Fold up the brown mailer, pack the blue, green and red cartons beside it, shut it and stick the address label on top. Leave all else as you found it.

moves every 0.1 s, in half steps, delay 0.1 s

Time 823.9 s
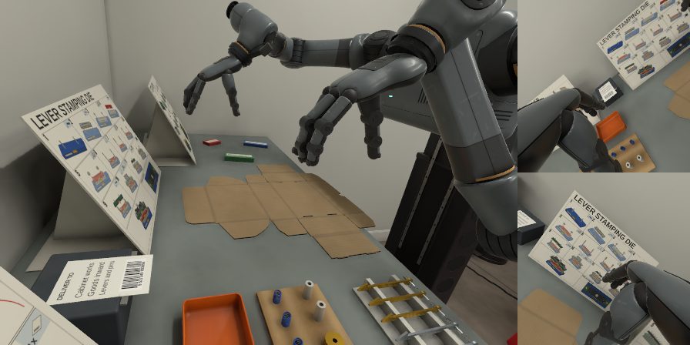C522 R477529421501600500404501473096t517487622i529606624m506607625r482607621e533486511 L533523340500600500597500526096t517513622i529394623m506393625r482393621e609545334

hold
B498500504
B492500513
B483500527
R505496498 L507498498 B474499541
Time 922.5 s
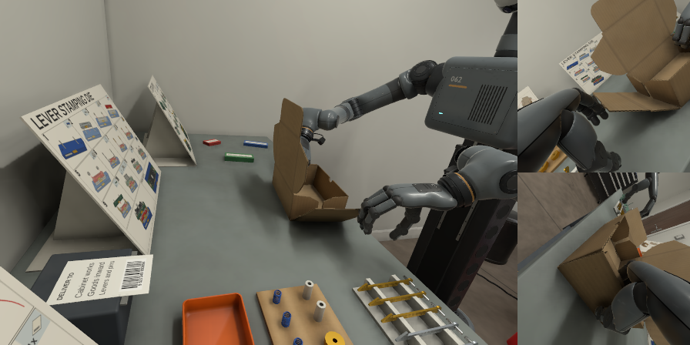C522 R538582454456589493514499401004t517539621i525559622m506560624r486561620e610533548 L572567369468594508593533485057t517490623i527417625m506417625r484416621e694549366

L463472541496552522500e465472474
L462476543496554522500e457478484
L463484546498554523500e449482493
L463490546500552523500i500499500e443488504
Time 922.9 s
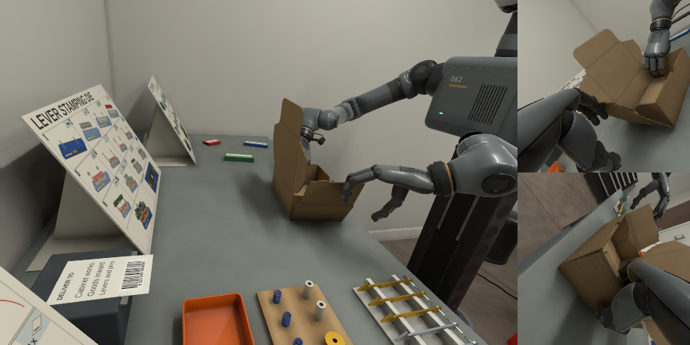C522 R538582454456589493514499401004t517539621i525559622m506560624r486561620e610533548 L564561378458589518574545451057t517490623i527417625m506417625r484416621e686544362

L465494547502550522500
L467498547502550522500
L473506548504546519500
L477512549503542514500
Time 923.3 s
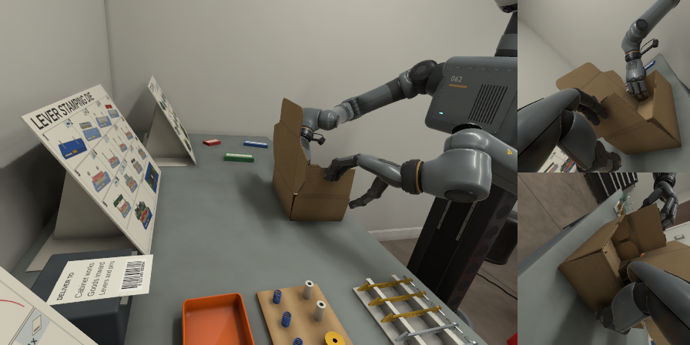C522 R538582454456589493514499401004t517539621i525559622m506560624r486561620e610533548 L557559388454581536544556429057t517490623i527417625m506417625r484416621e672542365

L480516548500536511500
L478520547495530509500
L480526546489520506500
L482528542485512507500i500497500
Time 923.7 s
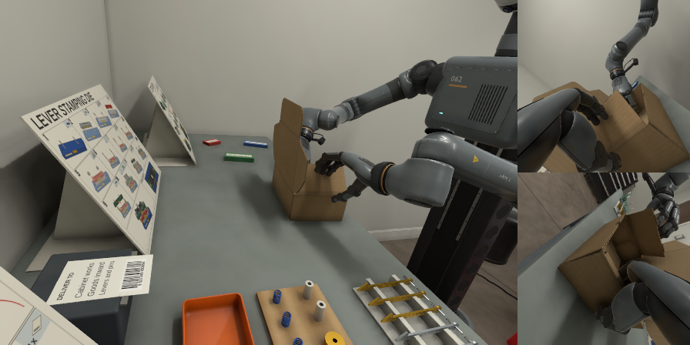C522 R538582454456589493514499401004t517539621i525559622m506560624r486561620e610533548 L553563399458578546520557421056t517490623i527418625m506417625r484416621e661539370

L485536535478504507500i500497500
L486538527469498508500i500497500
L486534520459496506500
L485532518452496501500
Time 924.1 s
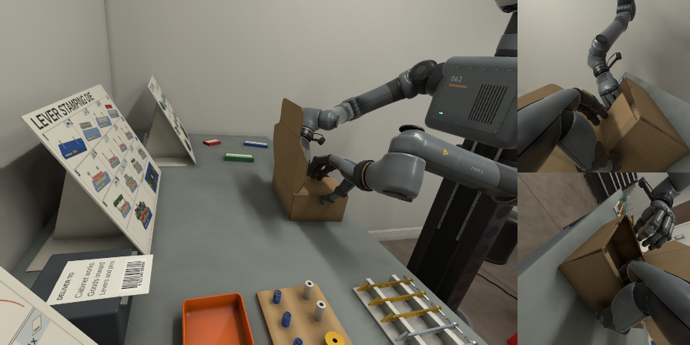C522 R538582454456589493514499401004t517539621i525559622m506560624r486561620e610533548 L551569405454583531515542411061t516493623i527415625m506417625r484416621e660540372

R499518502501500498500 L482534514449496498500r500502500
L482536513450498496500t501492500i500504500m500502500r500505500
L486526508465498497500t501487500i500506500m500503499
L492516503484498498500t501483500i499508500m500504500
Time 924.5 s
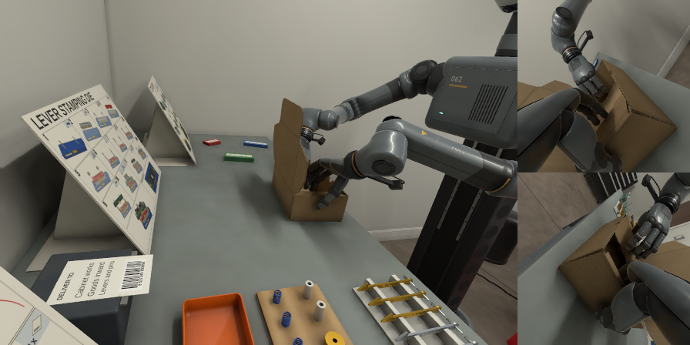C522 R538582454455589493514499401004t517539621i525559622m506560624r486561620e610533548 L548576406456590500517508402061t516494623i527416625m506417625r484419621e656537371

R499518502 L495510502494500500500t501485500i500505500m500502500
L495508502498500499500t501489500i500502500r500501500
Lt501492500i500501500m500499500
Lt501494500i500499500m500498500
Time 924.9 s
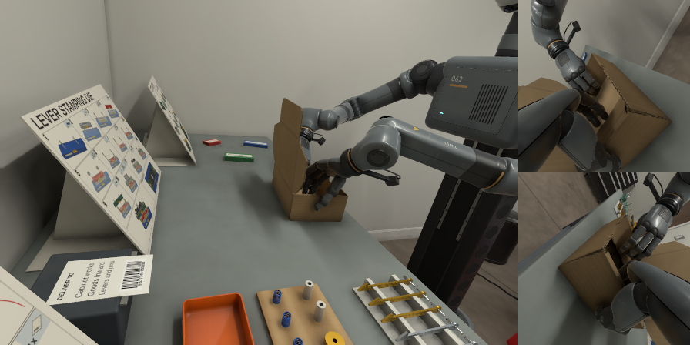C522 R538582454455589493514499401004t517539621i525559622m506560624r486561620e610533548 L548577406456590495518503402057t516492623i527418625m506420624r485421621e656537371

Lt501492500i500501500
L496508500t502481499i500506500m500502500
Lt503469496i499513499m500506499
L496510499500502500500t503464493i499516498m500508498
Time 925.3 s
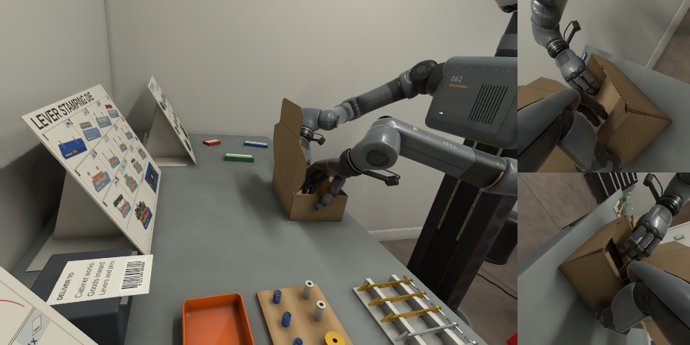C522 R538582454455589493514499401004t517539621i525559622m506560624r486561620e610533548 L548577406456590495517503402056t516491623i527418625m506420624r485421621e656537371

L496512499t504464492i499519497m500508498
L497512503501502498500t504466491i499516497m500509499r501506500
L496510505501502498500t505468491i499512497m500508499r501509500
L495510507501502498500i499510498m500507500r501508500
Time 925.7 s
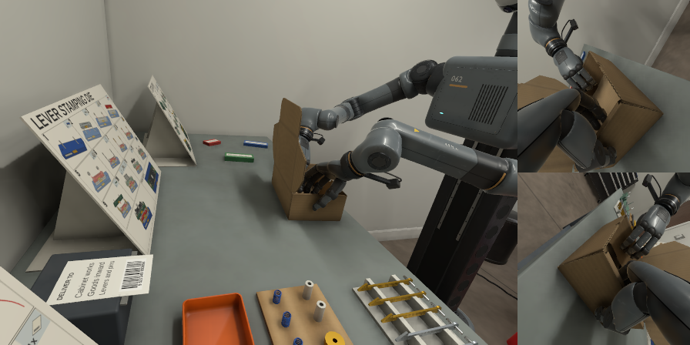C522 R538582454455589493514500401004t517539621i525559622m506559623r486561620e610533549 L548578403456590494517502401029t515477622i525434623m506431622r485425621e656536371

L495512509501502498500t505472492
L495514509501504498500t504475492
R501518498 L495514509501504498500
L495516509501502498500
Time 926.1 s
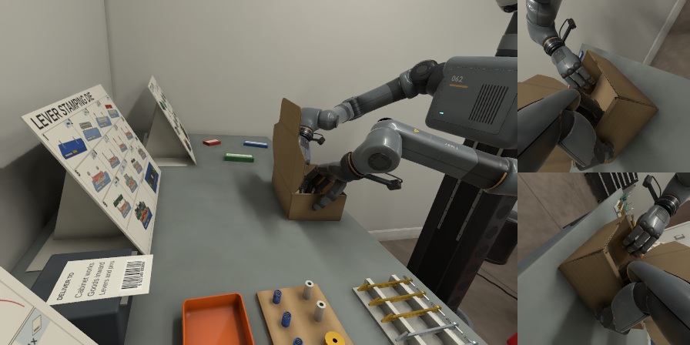C522 R538582454455589493514500401004t517539621i525559622m506559623r486561620e610533549 L548578401456590493516500401018t515472621i525438622m506436622r485431621e656536371

L495516509501502498500t505473491i499511497m500505499r500503500
L494518504499502497500i499511497r501506500
L494520504
R501518496 L496522500503502499500
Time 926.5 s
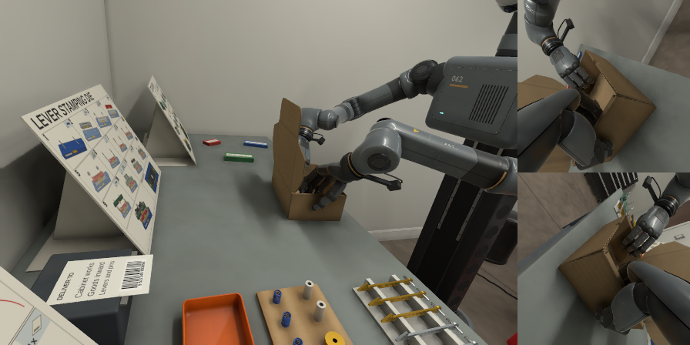C522 R538582455455589493514499401004t517539621i525559622m506559623r486561620e610533549 L548578401456590492515499401016t515470621i525437623m506438622r486435621e655535371

L494522500506502500500
L494522498509502499500
L494522498511502498500
L494520500513500499500
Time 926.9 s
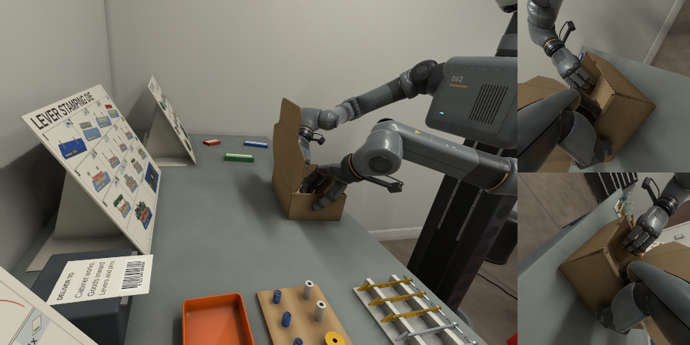C522 R538582455455589493514499401004t517539621i525559622m506559624r486561620e610533549 L548578401455589497514503401015t515469621i525436623m506438623r486437621e656536371

L494520500513500501500
L494520500513500501500
L494520500513500499500
L494520500513500499500
